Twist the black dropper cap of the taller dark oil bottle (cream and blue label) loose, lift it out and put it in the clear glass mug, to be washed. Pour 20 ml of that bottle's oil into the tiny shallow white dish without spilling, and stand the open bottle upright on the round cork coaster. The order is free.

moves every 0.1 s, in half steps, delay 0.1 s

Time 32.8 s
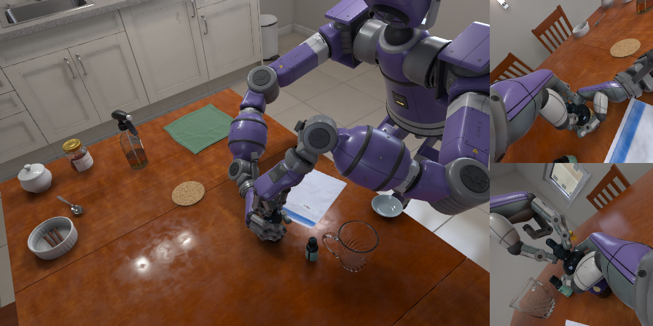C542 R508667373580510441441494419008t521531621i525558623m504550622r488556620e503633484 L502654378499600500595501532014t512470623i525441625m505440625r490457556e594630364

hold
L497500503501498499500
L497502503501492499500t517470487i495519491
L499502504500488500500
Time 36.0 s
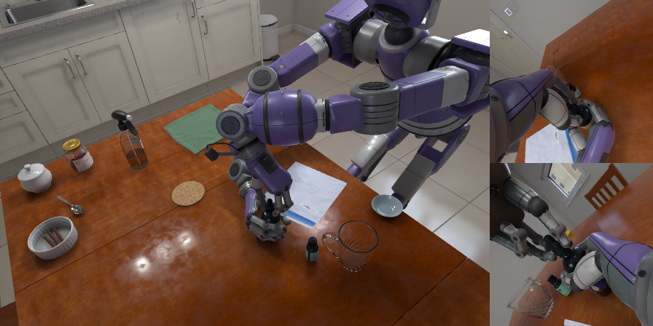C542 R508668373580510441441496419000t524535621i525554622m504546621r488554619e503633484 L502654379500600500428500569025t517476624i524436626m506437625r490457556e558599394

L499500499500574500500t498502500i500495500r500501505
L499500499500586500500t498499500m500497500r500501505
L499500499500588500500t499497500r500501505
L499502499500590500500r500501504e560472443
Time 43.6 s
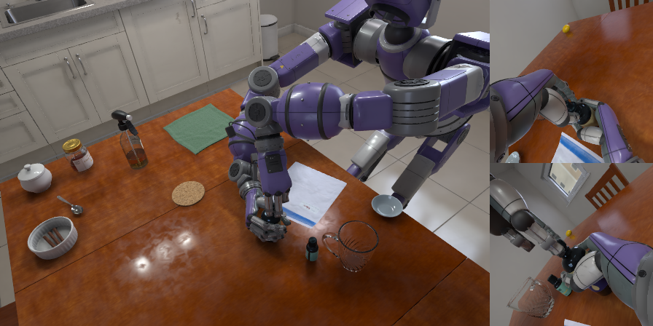C542 R509668373580511441441496419000t524535620i526555622m504546621r488554619e503633483 L502653379499600500466500594017t514468624i523436625m506437625r490458556e566594384

L500502494500414500500
L500502494499430499500t502492498i500502499m500502499
L500504497500458500500t501500500i500499500m500501500
R496524504 L501504496500480500500t500501500m500499500
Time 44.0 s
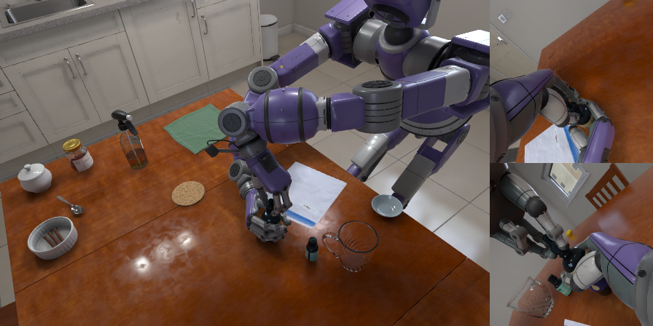C542 R509668373580511441441496419000t524535620i526554622m504546621r488554619e503633483 L502653379499600499425500567018t514469624i524435625m506437625r490458556e557600395

L500504494501498499500t500501500i500498500m500498500
L497504494501522499500t500500499i500497500m500496500e512486484
L497504494500552500500t500500499i500496500m500496500
L498504496500574500500t500501499i500498500
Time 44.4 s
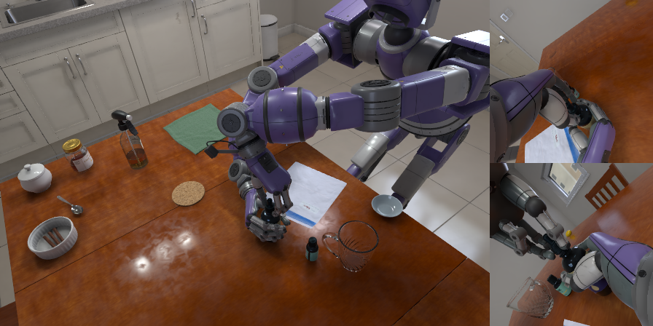C542 R508668373580511441441496419000t524535620i526554622m504546621r488554619e503633483 L502653378500600499437501577025t514473624i524432625m506434625r490458556e560598391

L499504499503588500500i500501500e552466437
L499504499503596500500
L499502499503596500500t500499500e564470439
L499502499503598500500
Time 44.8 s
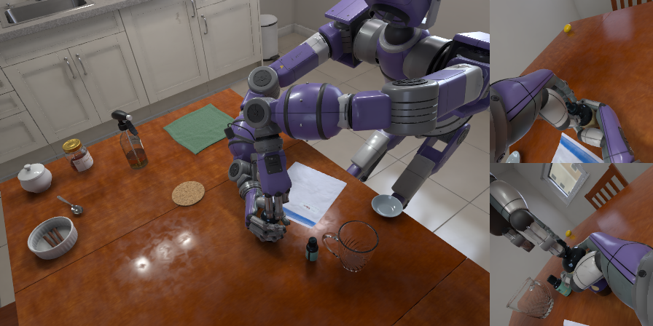C542 R508668373580511441441496419000t524535620i525554622m504546621r488554619e503633483 L502653378500600500499500600026t514474624i524433625m506432625r490458556e572591378

L500502500500596500500t500501500i500499500r500501504
L500502500501594501500t501502500m500499500r500501505e574496446
L499500499503596500500r500500506
R500522503 L499500499503594500500t501496501i500503501m500504501r500501507
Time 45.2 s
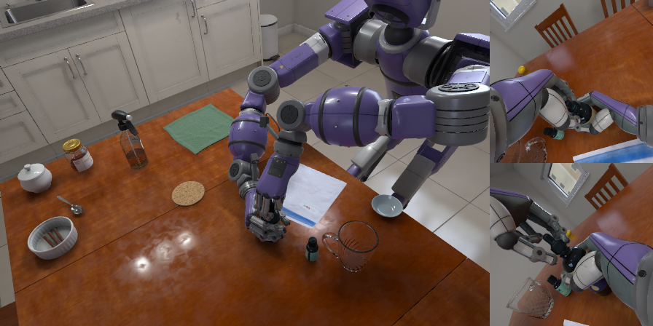C542 R508668373580511441441496419000t524535620i525554622m504546621r488554619e503633483 L503653379500600500566500575028t515475624i524432625m506432625r490459561e587590367

L499502499501594501500t500496501i500498501e563516463
L497502497501586501500t500496500
L497502497501566501500t500494500m500501500
L497502497501544501500
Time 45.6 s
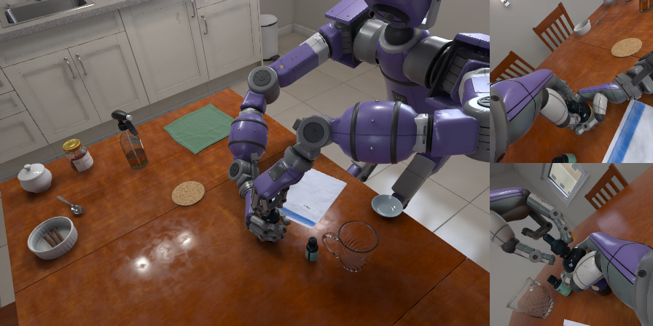C542 R508668373580511441441496419000t524535620i525554622m504546621r488554619e503633484 L503653378500600500597500524023t515470625i524430626m506435626r490460566e597594361

hold
Lt500495500
Lt500496499i500503499m500503499
Lt501491497i500506499m500506498r500500498
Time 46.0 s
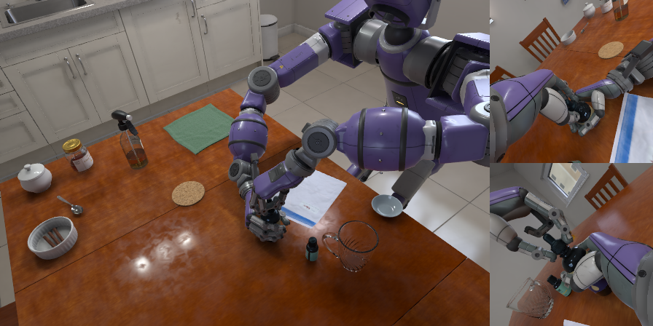C542 R508668373580510441441496420000t524535620i525554622m504546621r488554619e503633484 L503653378499600500599501515019t515467625i524430626m506435626r490460566e598595360

L497502500501492499500t502486494i499509498m500509496r500500497
L497502500501474499500t502485494e492488506
L497500500500452500500t502485495m500509497r500500497
L497500500500432500500m500508497r500500497
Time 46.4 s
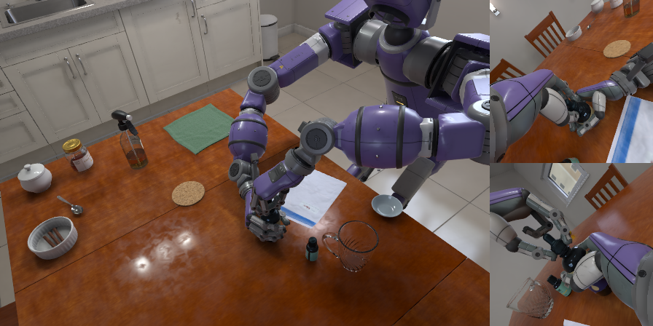C542 R508668373580510441441496419000t524535620i525554622m504546621r488554619e503633484 L503653378500600500594500533016t514465624i524432625m506437625r490460563e596593361

L497500500500420500500e453478528
L497500500500414500500r500499497
L496500499500414500500
L494498497499414499500e434492546
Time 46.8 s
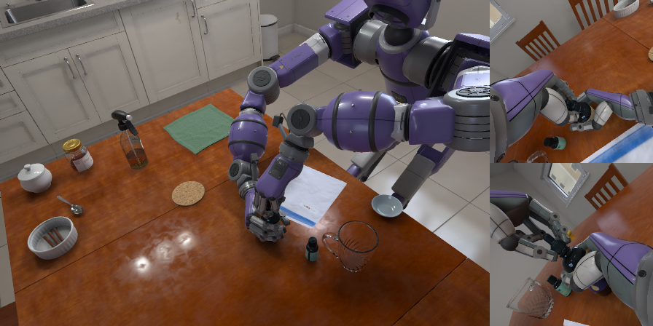C542 R508668373580510441441496419000t524535620i525554622m504546621r488554619e503633483 L503653379499600501559499581016t515466624i524433625m506437625r490459559e586590368

L496498496499414499500i499507498r500499497
L497498494497414500500
L497498494497414500500e439510552
L497498494497414500500
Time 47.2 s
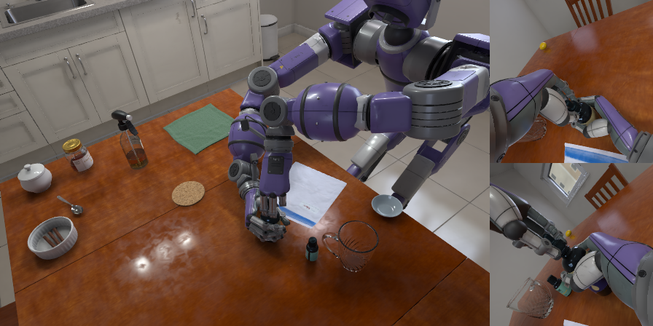C542 R508668373580511441441496419000t524535620i525555622m504546621r488554619e503633483 L502653379500600501500499600016t514467624i524434625m506438625r490458557e572591378

L498500493497416500500
L500498492499412499500t504483495i499505499m500505498r500499499e446522559
R499524504 L500498492499418499500
R499524504t497534484i494481493m501495498 L500498494496424499500
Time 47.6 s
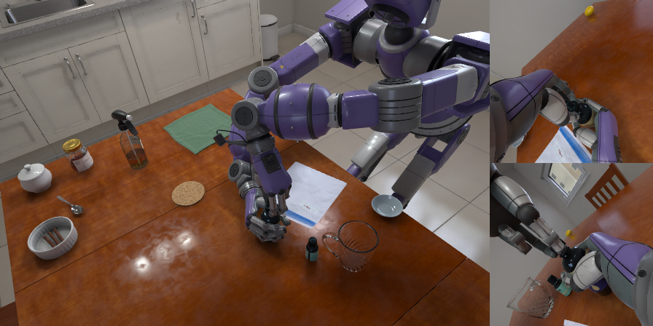C542 R508668373580511441441496419000t524535620i526555622m504546621r488554619e503633483 L502653379500600501443499582016t515468625i524434625m506439625r490457556e561596390

L501496493496444499500
L501496493497468500500
Ri496478491m499494498 L501496493
L501498493499496499500
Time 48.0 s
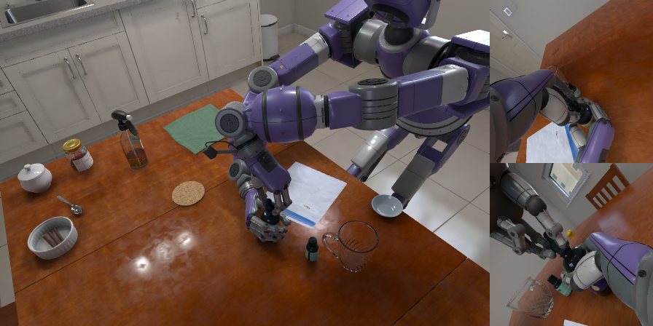C542 R508668373580511441441495419000t523536620i523556623m505546621r488554619e503633483 L502652379499600500424499565016t515467625i524434625m506439625r490457556e557599396

hold
R497524506t499534483i497477490r500499500
hold
hold
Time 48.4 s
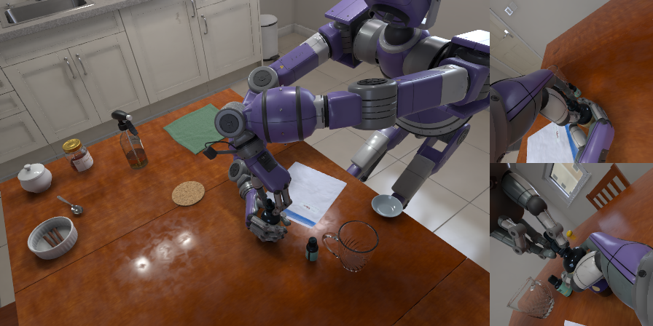C542 R508667373580511441441495419000t523536620i522555623m503546622r488553619e503633483 L502652379500600501424499565016t515467625i524434625m506439625r490457556e557599396

L500494494
L500488494
L500476494t502482494m500504499e502482504
L501464493e502468507
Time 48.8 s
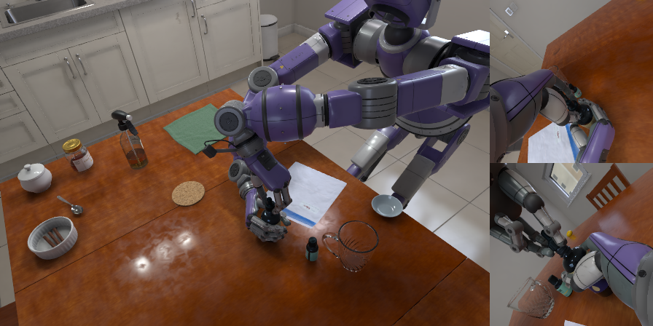C542 R508667373580511441441495419000t523536620i522555623m503545622r488553619e503633483 L502650379500600501424499565016t516466625i524433625m506438625r490457556e557598397

L501450496t501485495m500504499e499462513
L500442497t501484494i499507498m500505498e499460518
R499520504 L500438497i499508498e497454527
R499518504 L500438497t500490496i499506498m500504498e497458530
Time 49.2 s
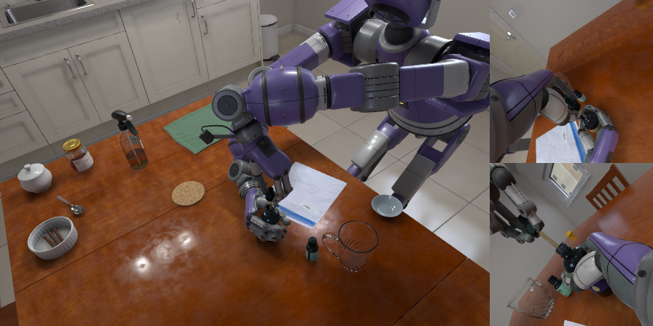C542 R508667373580511441441495419000t523536620i522555623m503546622r488553619e503633483 L502638378500600500424500565015t516465624i524432626m506437626r490457556e557589401

R499512504 L499436499t500491497e497466533
R500506503501500499500 L499444499e495474536
R500502503 L499456499i499506499e493482531
R497498503 L500472500e494490522
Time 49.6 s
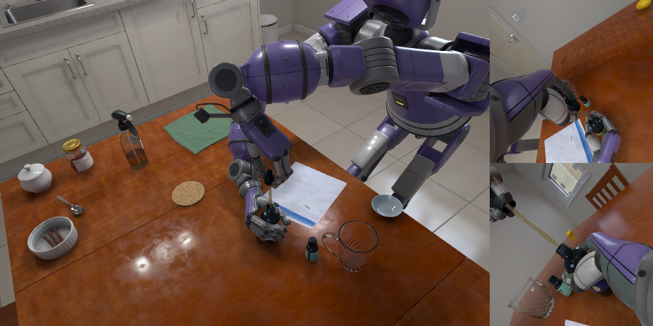C542 R509667373580510441441496419000t521536620i522554623m503546622r488553619e503633484 L502626378500600500424500564016t516466624i524432625m506437625r490457556e556583408

R496498502 L500486500
R499496501
hold
R500498500
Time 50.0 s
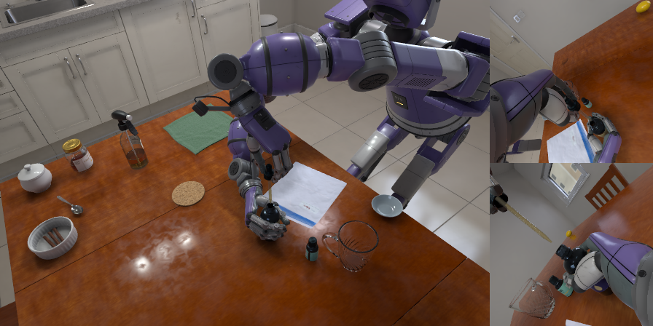C542 R508667374580510441441496419000t518536620i522554623m503546622r488554620e502632485 L502624378500600500424500564016t516466624i524432625m506437625r490457556e556582409

hold
hold
hold
hold
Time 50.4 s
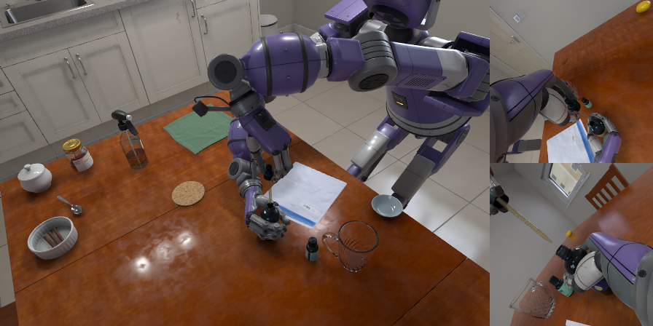C542 R508666374580510441441496419000t518536620i522554623m503546622r488554620e502632485 L502624378500600500424500564016t516466624i524432625m506437625r490457556e556582409

hold
L501498501
hold
hold
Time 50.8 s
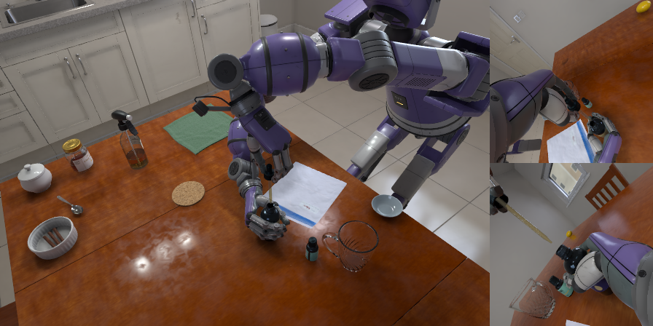C542 R508666374580510441441496419000t518536620i522554623m503546622r488554620e502632485 L502624378500600500423500564016t516466624i524432625m506437625r490457556e556582409

hold
L506502497499506499500
L514502494496516499500
L527500492494530500500e556432451
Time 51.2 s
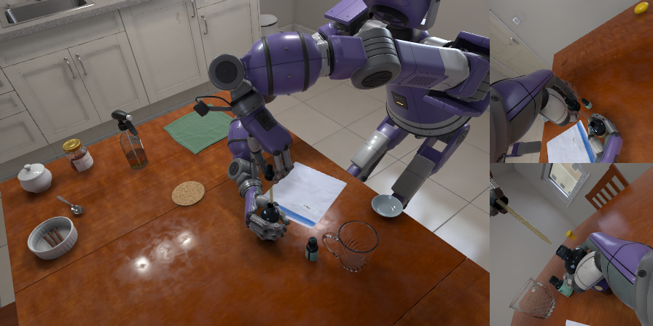C542 R508667374580510441441496419000t518536620i522554623m503546622r488554620e502632485 L504624378501600498427502568016t516466624i524432625m506437625r490457556e559577406

L536500493492544500500t500488496i499507498e572432433
L545500489489556501500t500487496i499508498m500505498e583446421
L552502488487564499500t500485495i499509498m500506498e591468409
L557502487489570498500i499508498e595486405
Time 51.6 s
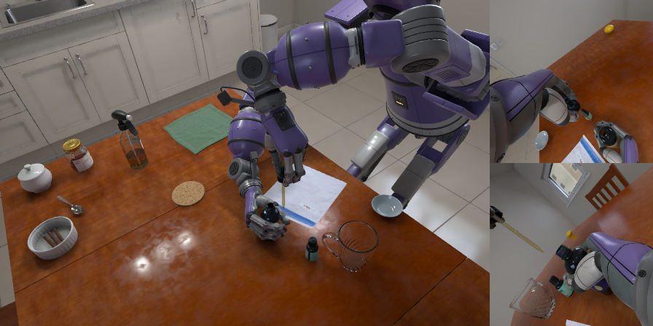C542 R508667374580510441441496419000t518536620i522554623m503546622r488554620e502632485 L513625375498599490459508591015t515465624i524432625m506437625r490457556e576566390

L557502487489570498500e596508406
L555504488487566499500e595528411
L555504488487566499500e598546413
L556504486487568499500e602560420
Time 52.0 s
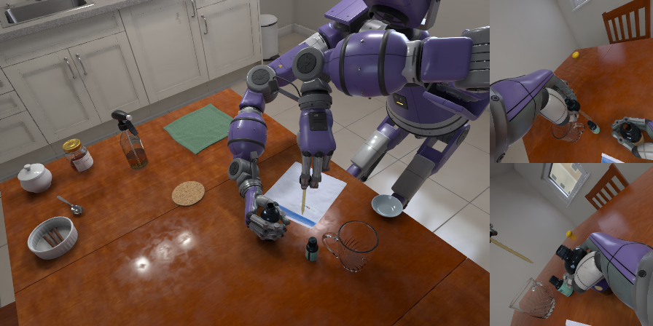C542 R508667374580510441441496419000t518536620i522554623m503546622r488554620e502632485 L524625372491598483510518598015t514465624i524432625m506437626r490457556e597571370

L557504485487570499500e616572427
L556504486487566499500e619580441
L557504485487568499500t502486496m500507497e634588454
L559502483487568499500e645580475
